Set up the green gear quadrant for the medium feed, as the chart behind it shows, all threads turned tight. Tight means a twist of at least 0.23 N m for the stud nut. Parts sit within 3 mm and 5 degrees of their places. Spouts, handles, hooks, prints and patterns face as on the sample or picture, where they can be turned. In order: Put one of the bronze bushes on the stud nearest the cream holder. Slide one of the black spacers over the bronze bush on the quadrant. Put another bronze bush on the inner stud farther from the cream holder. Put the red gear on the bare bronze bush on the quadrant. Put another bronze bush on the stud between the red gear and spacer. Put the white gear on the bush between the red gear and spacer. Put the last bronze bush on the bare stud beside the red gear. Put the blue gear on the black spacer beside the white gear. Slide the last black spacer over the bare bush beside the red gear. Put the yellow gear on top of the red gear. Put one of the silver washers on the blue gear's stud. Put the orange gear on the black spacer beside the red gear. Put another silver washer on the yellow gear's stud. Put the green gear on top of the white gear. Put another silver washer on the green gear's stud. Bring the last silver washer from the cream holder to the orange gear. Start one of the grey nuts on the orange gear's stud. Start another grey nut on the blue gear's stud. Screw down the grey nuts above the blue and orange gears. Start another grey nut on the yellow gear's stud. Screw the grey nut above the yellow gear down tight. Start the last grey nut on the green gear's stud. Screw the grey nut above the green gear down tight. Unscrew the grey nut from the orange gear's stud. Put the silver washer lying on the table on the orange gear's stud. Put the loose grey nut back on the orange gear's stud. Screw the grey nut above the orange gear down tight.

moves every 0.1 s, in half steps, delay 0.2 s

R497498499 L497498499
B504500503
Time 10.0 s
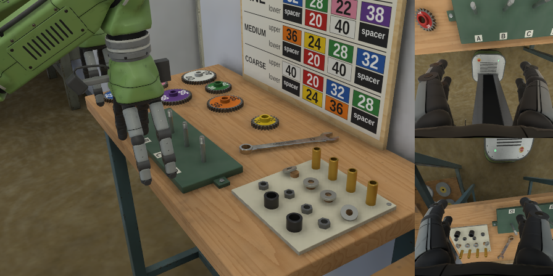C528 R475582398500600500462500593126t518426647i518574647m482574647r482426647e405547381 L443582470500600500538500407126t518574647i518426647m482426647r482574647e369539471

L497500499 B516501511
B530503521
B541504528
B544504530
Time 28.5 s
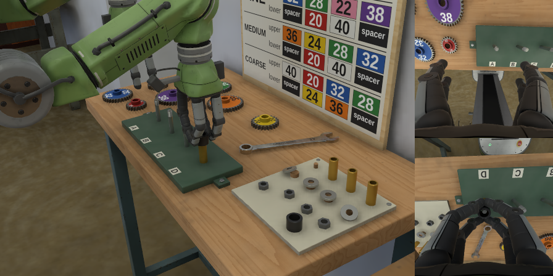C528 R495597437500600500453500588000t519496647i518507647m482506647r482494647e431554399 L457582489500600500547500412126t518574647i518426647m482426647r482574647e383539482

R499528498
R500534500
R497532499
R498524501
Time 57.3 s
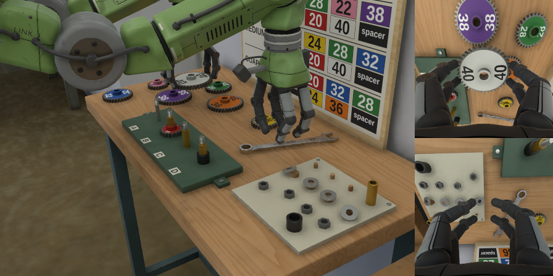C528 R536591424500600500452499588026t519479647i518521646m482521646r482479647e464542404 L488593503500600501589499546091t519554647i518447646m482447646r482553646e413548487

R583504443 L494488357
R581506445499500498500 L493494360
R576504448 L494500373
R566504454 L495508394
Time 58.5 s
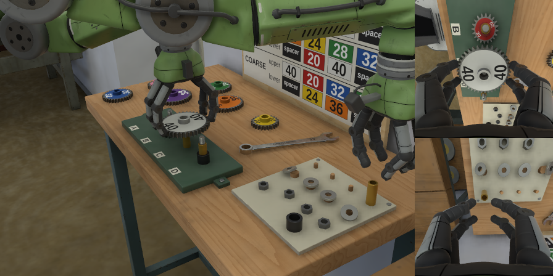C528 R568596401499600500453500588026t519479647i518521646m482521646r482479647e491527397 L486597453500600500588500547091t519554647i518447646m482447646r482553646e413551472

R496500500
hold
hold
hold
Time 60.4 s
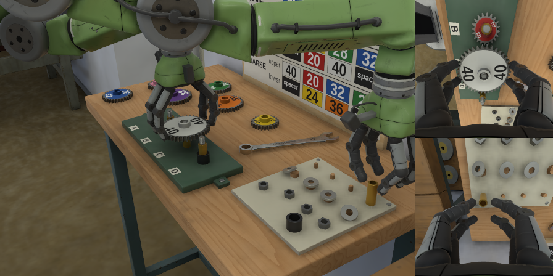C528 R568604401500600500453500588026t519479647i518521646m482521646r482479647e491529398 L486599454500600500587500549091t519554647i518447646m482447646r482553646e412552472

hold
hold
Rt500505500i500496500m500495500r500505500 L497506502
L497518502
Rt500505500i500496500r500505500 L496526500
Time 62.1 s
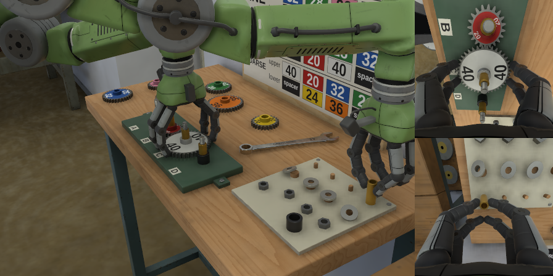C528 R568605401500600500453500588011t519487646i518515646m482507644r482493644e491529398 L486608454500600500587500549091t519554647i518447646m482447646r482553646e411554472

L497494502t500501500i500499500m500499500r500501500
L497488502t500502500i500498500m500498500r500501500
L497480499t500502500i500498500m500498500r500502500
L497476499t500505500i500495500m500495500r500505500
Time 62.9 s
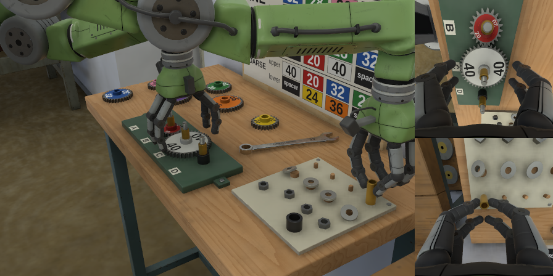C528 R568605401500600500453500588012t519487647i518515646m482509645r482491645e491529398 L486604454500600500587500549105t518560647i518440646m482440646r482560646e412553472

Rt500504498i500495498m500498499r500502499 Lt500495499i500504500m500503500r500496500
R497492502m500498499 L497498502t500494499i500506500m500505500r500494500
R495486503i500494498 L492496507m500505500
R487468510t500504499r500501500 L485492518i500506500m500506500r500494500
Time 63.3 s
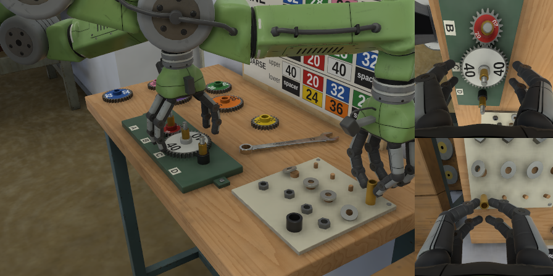C528 R568604401500600500453500588012t519487646i518515646m482509645r482491645e491529398 L486604454500600500587500549098t518557647i518442646m482442646r482558646e412553472

R473452521 L477490532t500499500
R447440544 L467488550t500499500
R424436564i500494498m500499500r500501500e438522525 L456492566t500497500e482506513
R403438584t500505498i500493498m500498499 L448494577500502500500t500497501i500506501m500507501r500494501
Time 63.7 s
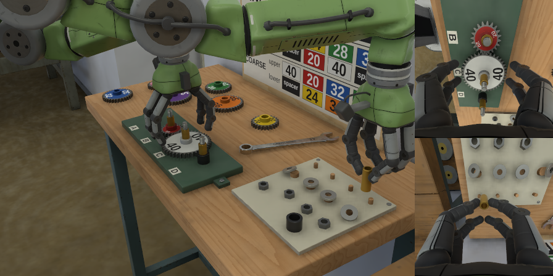C528 R563596405500600500453500588012t519487647i518515646m482509645r482492645e485533400 L482603460500600500587500549091t518554646i518448646m482448646r482552646e407555475

R394446591r500502499 L444496585t500499500i500500501m500501500r500500501
R388468597 L441500589i500499500m500499500r500501500
R391482598 L443500588
R390494596m500499500 L445500587503502501500m500498500
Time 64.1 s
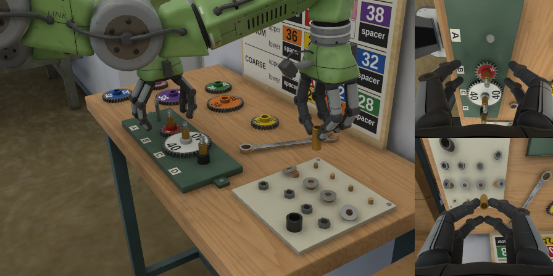C528 R543586424501600500453501588011t519487647i518515646m482507644r482493644e469538406 L472602477500600499587500548087t518552647i518449647m482450647r482551647e396557480

R390498596 L445500587
R390500596 L445500587t500499500
R391500598 L443500588501502502500
R391500598 L443498588
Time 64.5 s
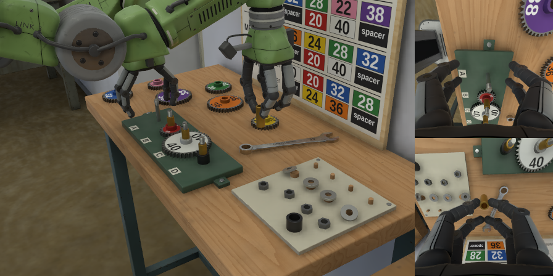C528 R521585443501600500453501588011t519487647i518515646m482507644r482493644e454543410 L461602495500600500588500548089t518552646i518448647m482448647r482552646e386558483

R388500597i500494498r500500501 L443500588
R390500596t500504499m500500501 L445500587
R390502596 L445502587
R392504595 L444502585503502501500
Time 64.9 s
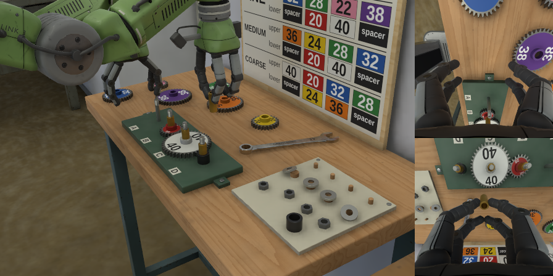C528 R500585464501600499453501588012t519487647i518515646m482507645r482492645e444545414 L449602513500600499588500547088t518552646i518448647m482448647r482552646e380557483

R395506593t500503499i500496499m500501500r500499500 L445504584
R407504582i500497499m500502500r500498500 L452504575
R423504567t500502499m500503500r500497500 L459504564500502500500
R449504542i500497499 L471502545
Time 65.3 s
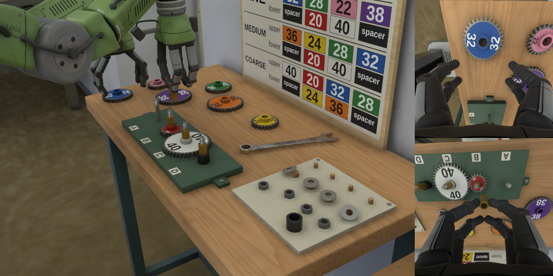C528 R479586482501600499453501588012t519487647i518515647m482508645r482492645e439547421 L439603530500600500589500546088t518552646i518448647m482448647r482552646e379556484

R473504521t500501499i500498499 L480502528
R491502505t500503499i500496499 L489502513
R497502499t500504498i500494498m500498499r500502499 L495504503
L499504498
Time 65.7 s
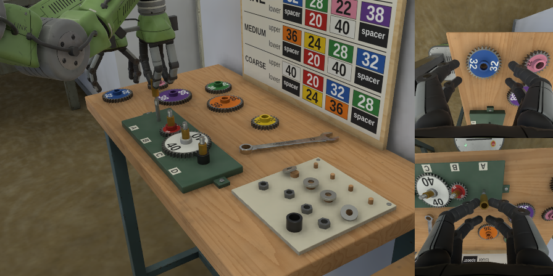C528 R472587489500600499453501588013t519487647i518515647m482511645r482490645e438547424 L434604538500600499589500545088t518552646i518448647m482448647r482552646e379556485

R499502498
L499500498
hold
hold
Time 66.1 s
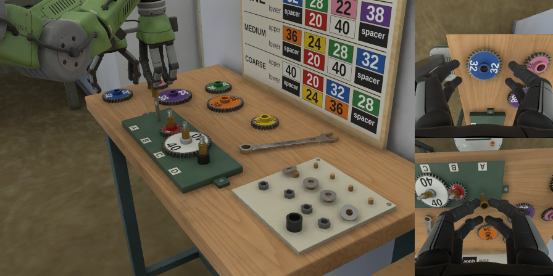C528 R472587489500600500453500588012t519487646i518515647m482509645r482491645e438548424 L434605538500600500589500545088t518552646i518448647m482448647r482552646e379556485

R498500497
hold
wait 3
R501500497 L501500497
R502500496 L502500496
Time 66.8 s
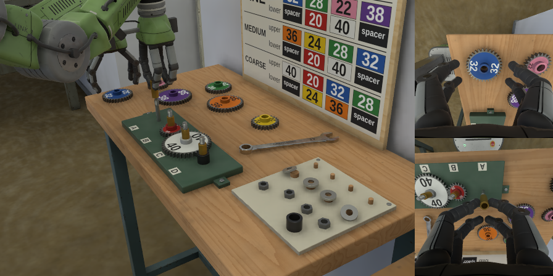C528 R472588489500600500453500588012t519487646i518515647m482509645r482491645e438548424 L434605538500600500589500545088t518552646i518448647m482448647r482552646e379556485

R502500496
hold
hold
R500498496503500501500 L498500497
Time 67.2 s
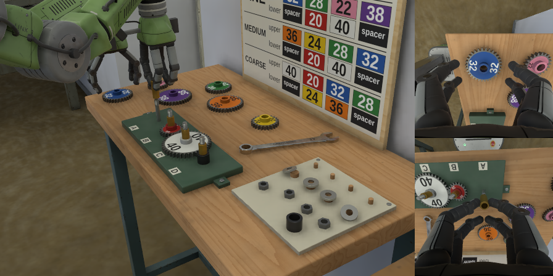C528 R472588489500600500453500588012t519487646i518515647m482509645r482491645e438548424 L434605537500600500589500545088t518552646i518448647m482448647r482552646e380557485

R499498494505500501500 L498504497
R499500494507500500500 L499510498
R499502494507500500500 L499514498
R497508495 L499518498
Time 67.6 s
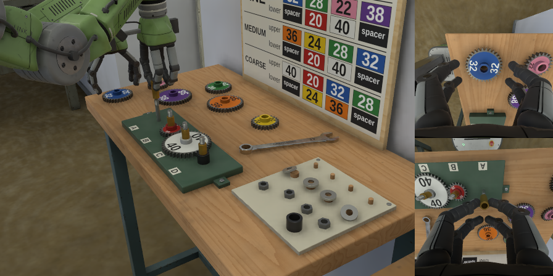C528 R472588488500600503453497588012t519487646i518515647m482509645r482491645e437549422 L434606537500600500589500545088t518552646i518448647m482448647r482552646e379557485

R498512497 L499518498
R499520498 L499518498500498500500
R499532498 L499518498
R499540498 L499514498
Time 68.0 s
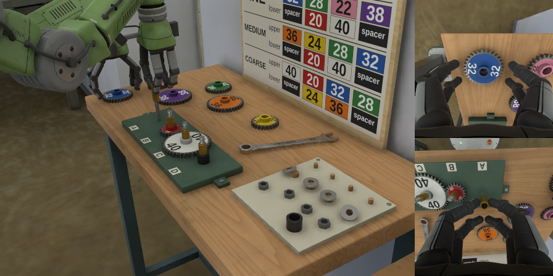C528 R472591488499600505453496588012t519487646i518515647m482509645r482491645e437551421 L434610537500600500589500546088t518552646i518448647m482448647r482552646e379558485

R499544498 L498512497
R499540498 L499508498
R498534497 L499506498
R499522498t500503499i500493497m500499500r500501500
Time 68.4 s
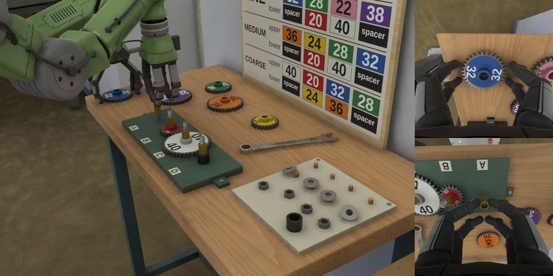C528 R472599488499600504453496588012t519487646i518515647m482509645r482491645e436555420 L434612537500600500589500546088t518552646i518447646m482448647r482552646e379559485

R499512498
Li500501500m500501500
R501500497i500494498 L498506497
Li500502501r500501501
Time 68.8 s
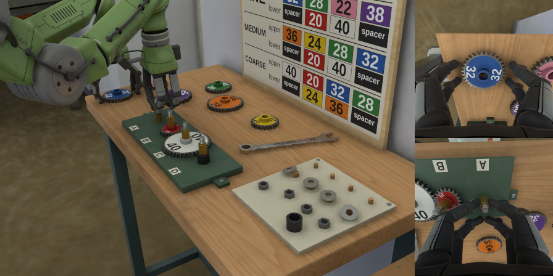C528 R472603488499600505453496588011t519487646i518515646m482508644r482492645e436556419 L435612537500600499589500546089t518552646i518447646m482447646r482551646e379559485

hold
Rt500502499i500495498 Lt500497501i500505501m500504501r500496501
Rt500501500i500498499 Lt500492500i500510500m500509500r500491500
Rt500499500i500501500m500501500r500499500 Lt500489500i500512500m500513500r500488500
R499494498t500498500i500501500m500502500r500498500 Li500512500
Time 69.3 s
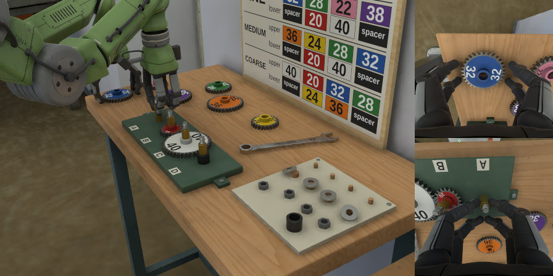C528 R472603488499600505453496588012t519487646i518515646m482508644r482492645e436556419 L435612537500600500589500546085t518549647i518448646m482449646r482551647e379559485

R499488498t500497500i500502500m500503500r500497500 Lt500494500i500506500m500506500r500495500
R500480500t500497500i500502500m500503500r500497500 Lt500507500i500501500m500500501r500495500
R500476500t500495500i500505500m500507501r500492501 Lr500495500
Rt500495500i500504500m500508501r500492501
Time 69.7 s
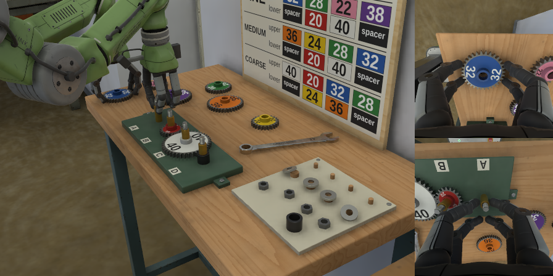C528 R472601488499600505453496588017t519485646i518518647m482510644r482490645e436555419 L435612537500600500589500546074t518544647i518454646m482454646r482545646e379559485

R497494499i500502500m500508501r500492501 Lt500503500r500495500
Rm500505501r500495501 Lr500495500
Rm500503501r500497501 Lr500499500
Rr500498501 Lt500486499i500518499m500517498r500483498
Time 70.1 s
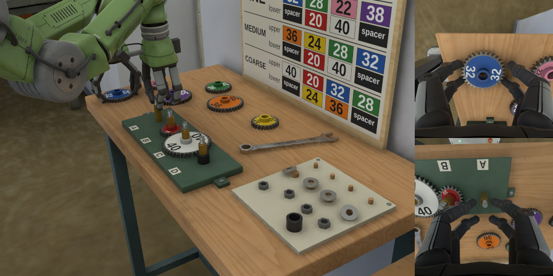C528 R472599488499600505453496588025t519480646i518521647m482519646r482482646e436555420 L435612537500600499589500546081t518550647i518453646m482454646r482543646e379559485

Lt500473497i500535494m500534494r500466493
Lt500465493i500547487m500547487r500454486
R501498497t500502500i500497500m500498500r500502500 Lt500471494r500454486
R501492497t500503499i500495499m500496499r500505499 Lt500472494i500543488m500543488
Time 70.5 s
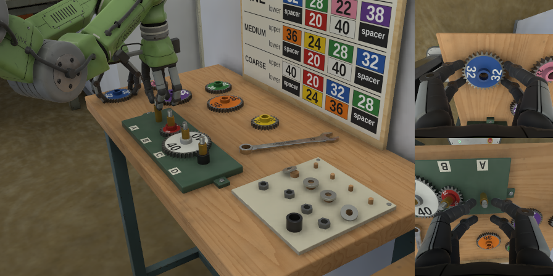C528 R472599488499600505453496588025t519480646i518521647m482520646r482480647e436555420 L435612537500600499589500546069t519542647i518457646m482457646r482542646e379559485

R501482495t500501500i500498500m500499500r500502500 L496502498t500474495i500541489m500541489r500458488
R509468483t500502500i500496499m500497499r500504499 L496494498t500476495i500539490m500539490r500460489
R518458468t500505499i500492498m500492498r500507498 L500482496i500538491m500538491r500461490
R530466445t499500500i500499500m500499500r500501500 L505468485t500477496i500537491m500537491
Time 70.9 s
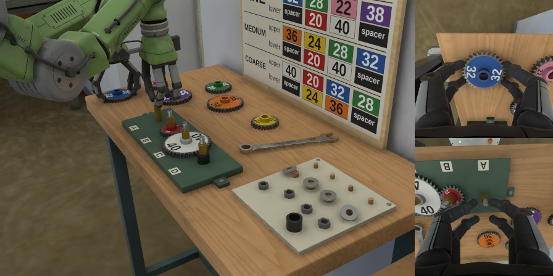C528 R473595487499600505453496588020t519482646i518518646m482517646r482483646e437554419 L434612537500600499589500546068t518542646i518458646m482458646r482542646e379559485

R541480424t500499501i500502501m500502501r500497501 L516454469r500462490
R549492407497500499500 L534448440
R556498399i500503501 L553446413
R558500395 L567450390
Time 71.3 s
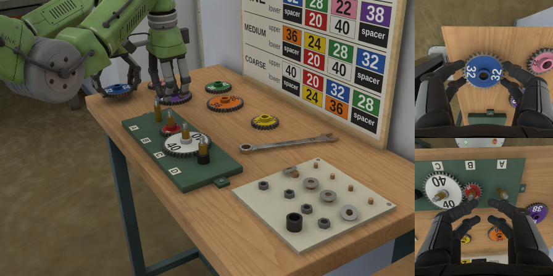C528 R481590473499600505453496588018t518482647i518516646m482516646r482483646e436552412 L438605532500600500589500546068t518542646i518458646m482458646r482542646e379557484

R559500397497500499500 L574452379500500500500t500478496i500536492r500463491
R559500397 L577454375
R559502397e501498486 L577458375e542480500
R558500395497500499500e504504488 L577466375e554476496
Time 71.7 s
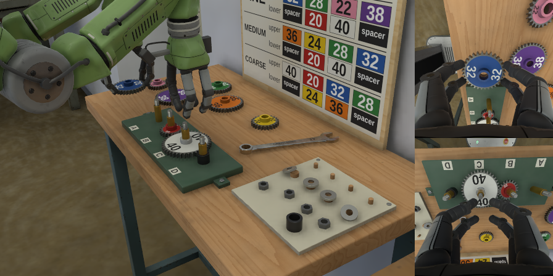C528 R493590452499600504453496588019t519482647i518518647m482517646r482482647e435552405 L452595508500600501589500546068t518542646i518458646m482458646r482542646e382554484

R558500395e507506491 L577476372497498499500e559476490
R559502397496500498500 L576486373
R559504397 L576492373
R558508398 L577496375
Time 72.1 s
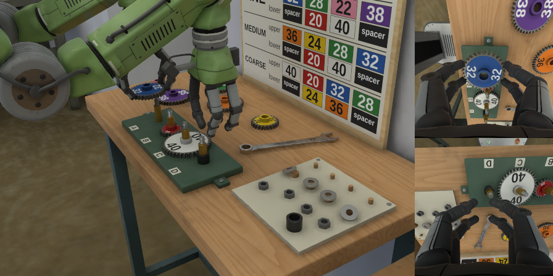C528 R505591430499600503453497588019t519482647i518518647m482517646r482482647e438552401 L467591482499600501588500547068t518542646i518458646m482458646r482542646e394550482

R558512398497500499500 L577496375
R558514398 L577496375
R559514400 L574496379499498498500
R556514403496500498500 L565504391
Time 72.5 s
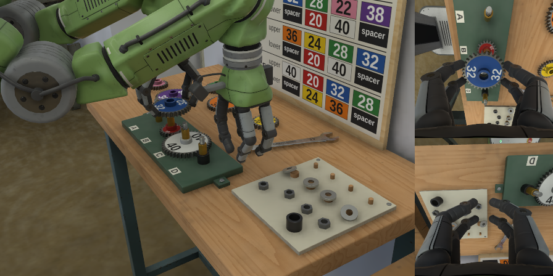C528 R517593409499600502453498588019t519482647i518518647m482517646r482482647e444551398 L483591457499600501588501547068t518542646i518458646m482458646r482542646e411548473

R551514409 L552510411
R539512425 L533518443
R530512445 L517520474
R516512469 L505518492
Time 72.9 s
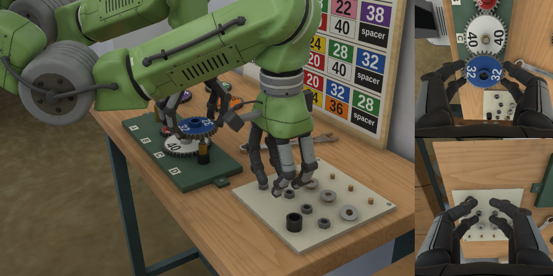C528 R528597390499600501453499588019t519482647i518518647m482517646r482482647e452551393 L494593438499600501588501547068t518542646i518458646m482458646r482542646e423544464

R506512487 L501510502
R500512496 L498504504
R497510499
R497508499 L498500501
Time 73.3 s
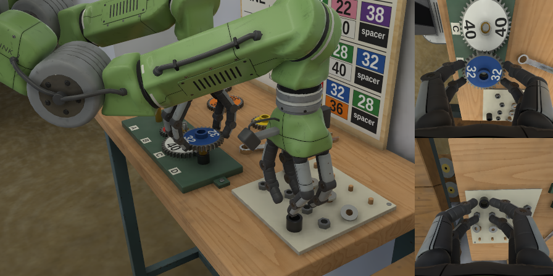C528 R531600386500600500452499588019t519482647i518518647m482517646r482482647e455551392 L495597437499600500588500548068t518542646i518458646m482458646r482542646e423544463

hold
hold
hold
R497498502
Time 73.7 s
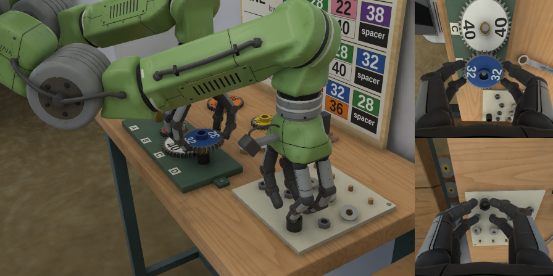C528 R531601385500600500453500588019t519482647i518518647m482517646r482482647e454551392 L495597437499600500588500548068t518542646i518458646m482458646r482542646e423544463

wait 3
R497496502 L496496500
L495496503
hold
R497498502
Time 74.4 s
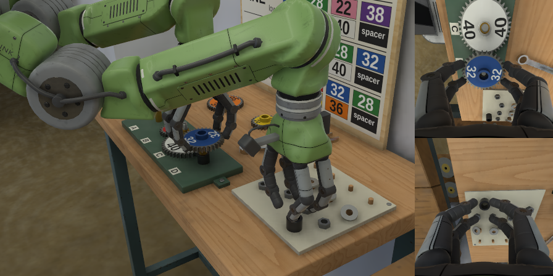C528 R531601386500600500453500588019t519482647i518518647m482517646r482482647e454551392 L495597437500600500588500548068t518542646i518458646m482458646r482542646e423545464

hold
hold
R497504502 L497498499
R497512502
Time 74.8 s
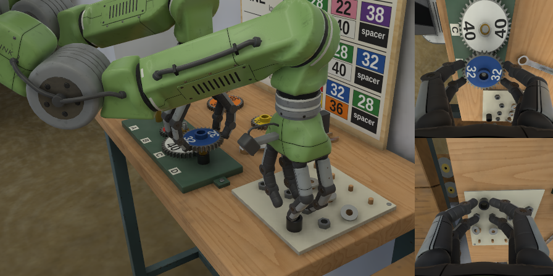C528 R531601386500600500453500588019t519482647i518518647m482517646r482482647e454551392 L495597437500600500588500548068t518542646i518458646m482458646r482542646e423545464

R497522502 L497500499
R497528502 L498502501499500498500
R497526502 L497506502
R498520501 L497506502
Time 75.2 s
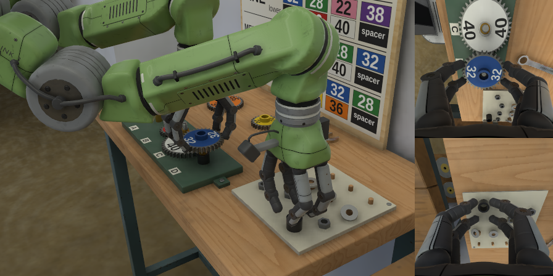C528 R530605386500600500453500588019t519482647i518518647m482517646r482482647e454553392 L495598437500600500588500547068t518542646i518458646m482458646r482542646e423545464

R497514499
R496510500
hold
hold
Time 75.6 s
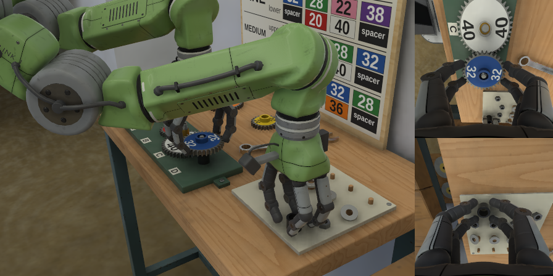C528 R530609386500600500453500588019t519482647i518518647m482517646r482482647e453554392 L495599437500600500588500548068t518542646i518458646m482458646r482542646e423545464

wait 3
R500498500t500503500i500498500m500498500r500502500 L496504500
R503498501t500506500i500495500m500496500r500505500 L496510500
L497514499
Rt500506500i500495500m500496500r500505500 L498512501
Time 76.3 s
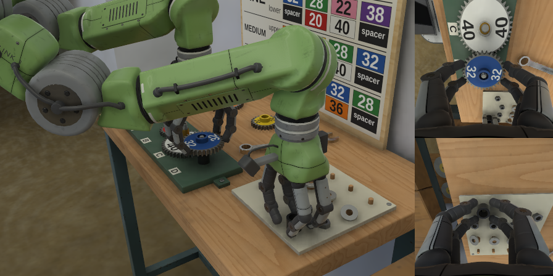C528 R531609386500600500453500588018t519483647i518517647m482517646r482483647e454554392 L495600437500600500588500548068t518542646i518458646m482458646r482542646e422546464

Rt500506500i500495500m500496500r500505500 L497510502
Rt500506500i500495500m500496500r500505500
Rt500506500i500494500m500495500r500505500 L498498501
Ri500494500m500495500r500505500
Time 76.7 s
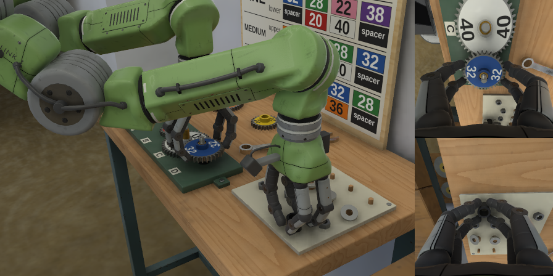C528 R531609386500600500453500588004t519491647i518511647m482512646r482489647e454554392 L495603437500600500588500548068t518542646i518458646m482458646r482542646e422546464

Rm500495500r500505500
Rm500495500
Rt500505498i500493497m500495498r500505498 L497498499t500483498i500528495m500528495r500471494
Rt500507496i500490495m500493496r500508496 Lt500494499i500510499m500510499r500490499
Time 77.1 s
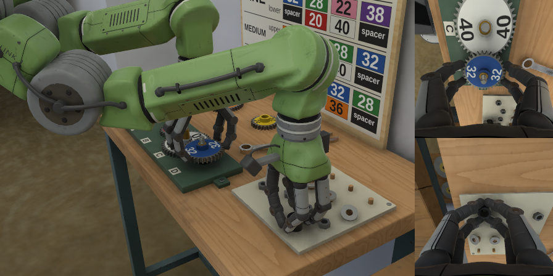C528 R531609386500600500453500588000t519494648i518508648m482508647r482493647e454554392 L495603437500600500588500548068t518542646i518458646m482458646r482542646e422546464

Rt500507497 Lt500501500i500499500m500499500r500501500
Rt500508496i500489495m500491496r500509496 Lt500501500i500499500m500499500r500501500
Ri500488494m500490495r500510495 L497498502t500501500i500498500m500498500r500501500
Rt500508496i500488495m500490496 Lt500502500i500498500m500498500r500502500
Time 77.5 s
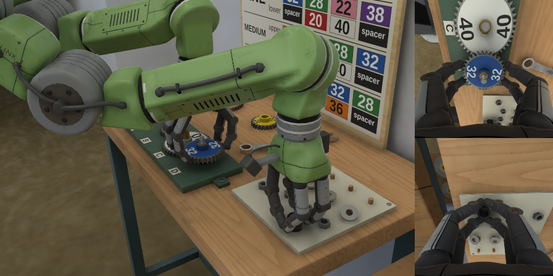C528 R531609386500600500453500588000t519495647i518507647m482507646r482495646e454554392 L495603437500600500588500548072t518544646i518456646m482456646r482544646e423546464

L497496502t500505500i500495500m500495500r500505500
L497488502t500506500i500494500m500494500r500507500
L494480506500498500500t500504500i500496500m500496500r500505500
L492466514r500502500
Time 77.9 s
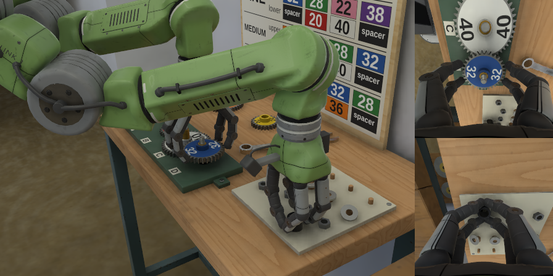C528 R531609386500600500453500588000t519495647i518506647m482507646r482495646e454554392 L495603437500600500588500548079t518547646i518453646m482453646r482547646e422546464

L488458526500496500500
L481450542500496500500
R497496502 L474452558501494502500
R494494506 L470460571501492502500
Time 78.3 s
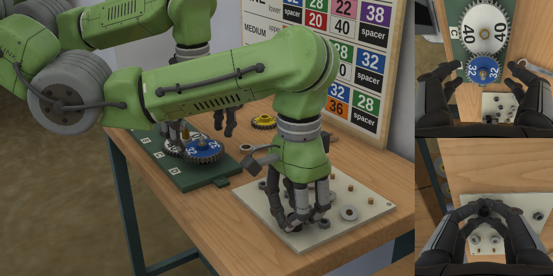C528 R531609386500600500453500588000t519495647i518506647m482507646r482495646e454554392 L494596441500600500587500549084t518550646i518450646m482450646r482550646e420546466

R489488516 L467472581500492500500
R475472536 L464486587500492500500
R459456560 L463494590501492502500
R442444586 L463498590501490502500
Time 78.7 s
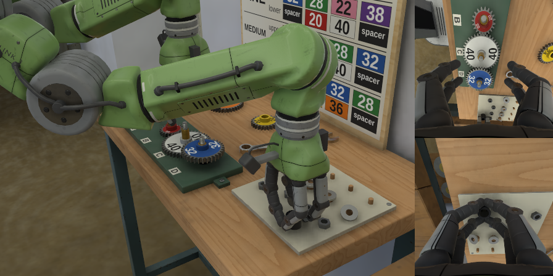C528 R530608388500600500453500588000t519495647i518506647m482507646r482495646e452554393 L488589455501600499584500554084t518550646i518450646m482450646r482550646e414547473

R430440605 L463500590501490502500
R424440615 L463500590503490501500
R424446618 L465500589503492501500
R424460618e464480517 L465500589501492502500e485502514
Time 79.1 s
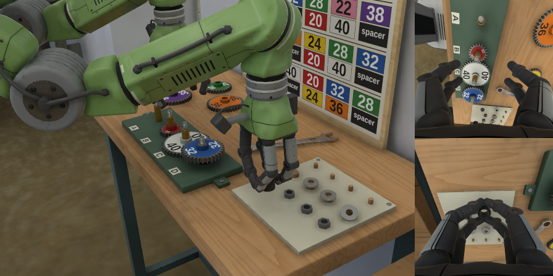C528 R518597407501600500453501588000t519495647i518506647m482507646r482495646e442553398 L481588474500600499581500559084t518550646i518450646m482450646r482550646e407549480

R424474618 L466500588500490500500
R424488618 L465500586500490500500
R423496616 L464502587503490501500
R421500617501500502500 L465500589503492501500
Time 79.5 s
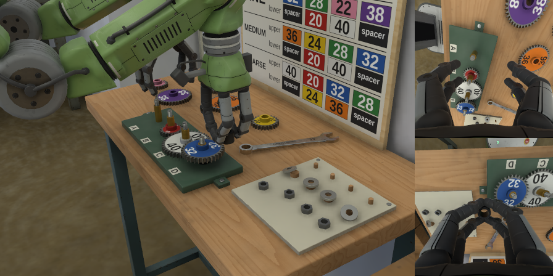C528 R503590431501600500453501588000t519495647i518506647m482507646r482495646e436551401 L475588492500600499576500564084t518550646i518450646m482450646r482550646e401550485

R423498616 L464500587500492500500
R424500618 L464500587500490500500
R424500618 L465500586503490501500
R423500616 L465502586503492501500
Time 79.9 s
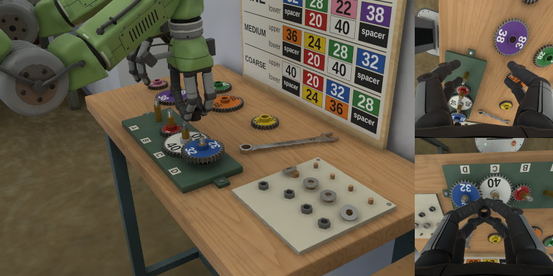C528 R489589454501600499453501588000t519495647i518506647m482507646r482495646e434552407 L468589510500600499572500569084t518550646i518450646m482450646r482550646e397550489

R427500611 L466502583501492502500
R438508595 L468500575500492500500
R449516575 L474498565502492499500
R467520546 L480500549503494501500
